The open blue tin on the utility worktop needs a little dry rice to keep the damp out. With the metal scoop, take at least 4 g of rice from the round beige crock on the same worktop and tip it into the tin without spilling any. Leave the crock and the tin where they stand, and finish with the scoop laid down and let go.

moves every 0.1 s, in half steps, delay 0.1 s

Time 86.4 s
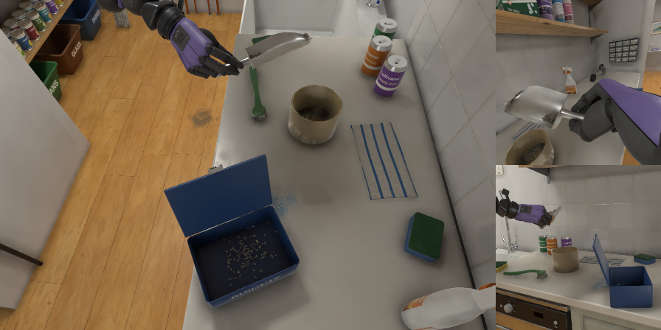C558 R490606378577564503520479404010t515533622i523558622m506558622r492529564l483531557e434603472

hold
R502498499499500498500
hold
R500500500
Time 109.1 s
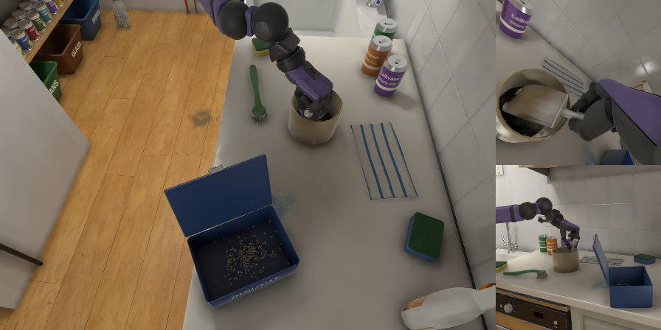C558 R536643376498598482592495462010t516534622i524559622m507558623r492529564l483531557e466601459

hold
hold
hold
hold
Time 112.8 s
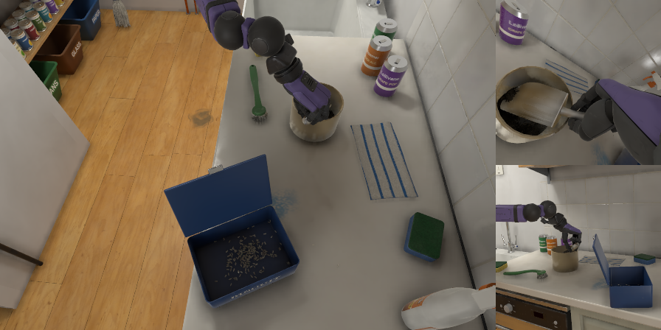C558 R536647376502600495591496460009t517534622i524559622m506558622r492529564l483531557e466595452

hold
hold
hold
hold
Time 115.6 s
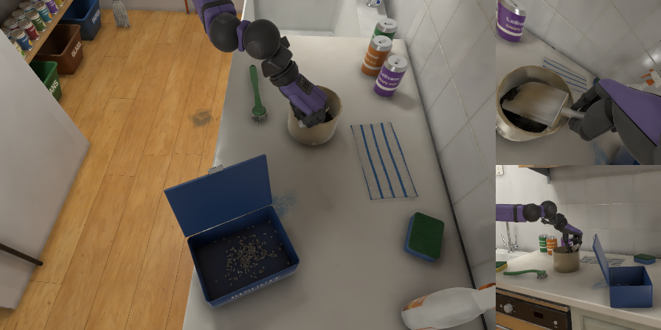C558 R533647373502600495591496460009t516535622i524560622m506558622r492529564l483531557e465594451

hold
hold
hold
hold
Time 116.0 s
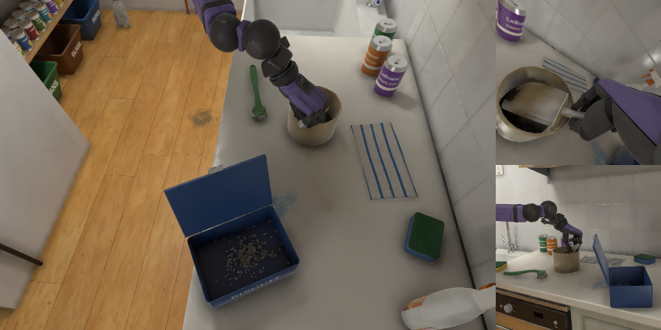C558 R533647373502600495591496460009t516535622i524560622m506558622r492529564l483531557e465594451

hold
hold
hold
hold
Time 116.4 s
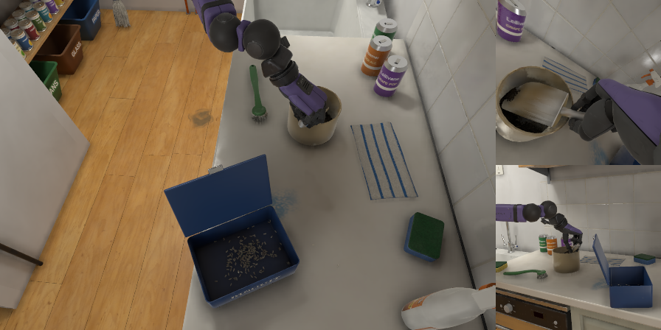C558 R533647373502600495591496460009t516535622i524560622m506558622r492529564l483531557e465594451

hold
hold
hold
Rt499519492m500493497
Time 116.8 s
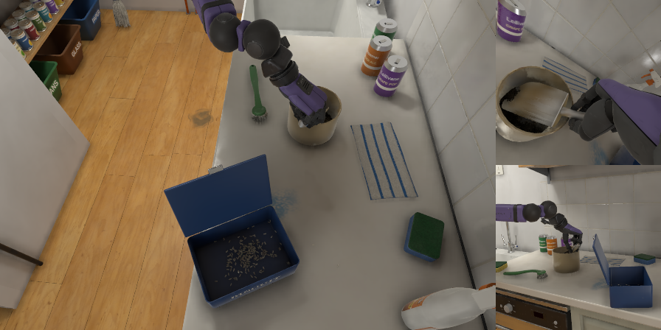C558 R533647373502600495591496460009t516535622i524560622m506558622r492529564l483531557e465594451

hold
hold
hold
hold
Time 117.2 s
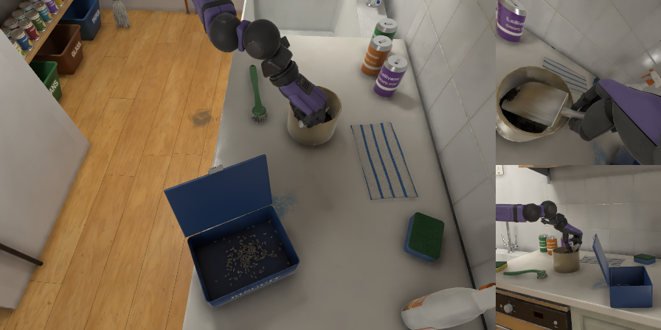C558 R533647373502600495591496460009t516535622i524560622m506558622r492529564l483531557e465594451

hold
hold
hold
hold
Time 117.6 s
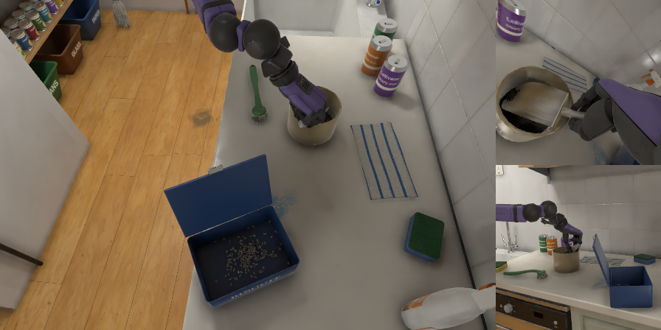C558 R533647373502600495591496460009t516535622i524560622m506558622r492529564l483531557e465594451

hold
hold
hold
hold
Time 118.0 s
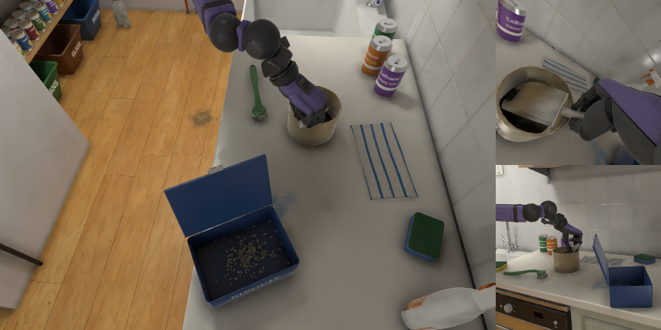C558 R533647373502600495591496460009t516535622i524560622m506558622r492529564l483531557e465594451

hold
hold
hold
hold
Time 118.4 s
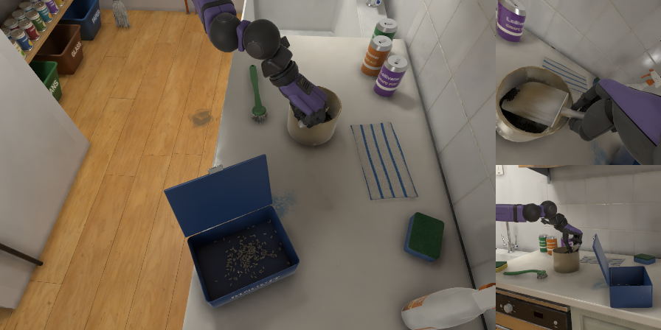C558 R533647373502600495591496460009t516535622i524560622m506558622r492529564l483531557e465594451

hold
hold
hold
hold
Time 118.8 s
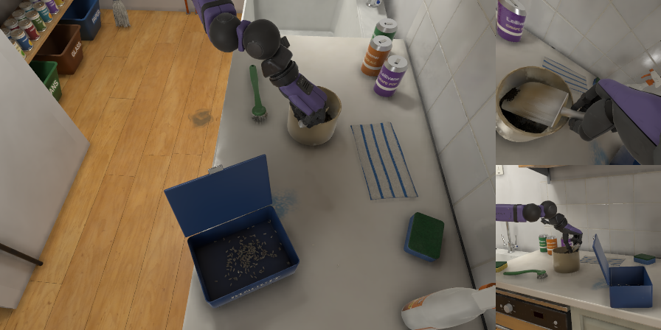C558 R533647373502600495591496460009t516535622i524560622m506558622r492529564l483531557e465594451

Rt498518493i498489497
hold
hold
hold
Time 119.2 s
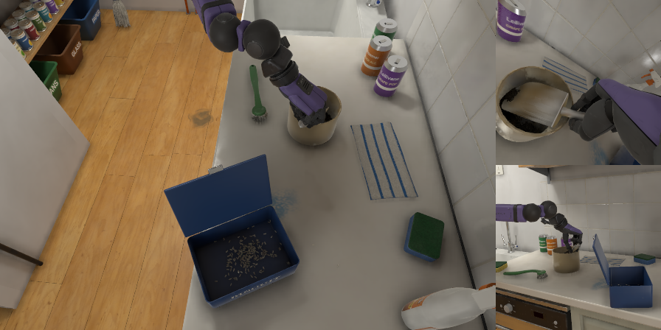C558 R533647373502600495591496460009t515535622i524559622m506558622r492529564l483531557e465594451

R498494501494500502500
R501484504487500506500
R505476509482500510500t500520492
R508468510480500511500
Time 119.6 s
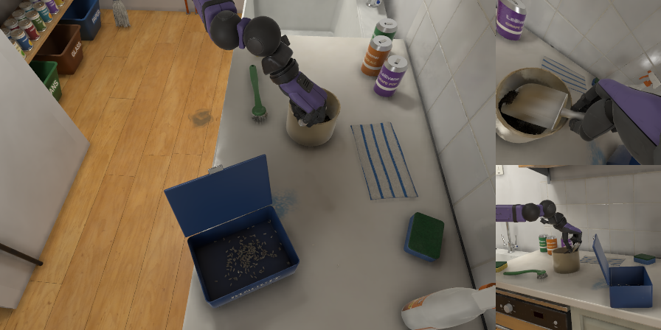C558 R533646374500600491591497459009t514534622i524559622m506558622r492529564l483531557e465596453

R508464512476500510500
R507462515472500511500
R504466518475504512500
R499470517477510512500
